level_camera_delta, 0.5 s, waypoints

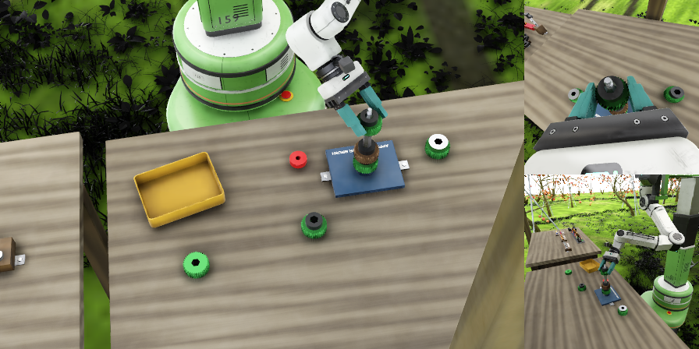R 144 1331 1021, 55 58 -60, -74 0 -68, 55. Base. Camera 1522, -5 83 56, 100 6 0

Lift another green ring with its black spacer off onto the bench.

R489420497500501500492 B500500500
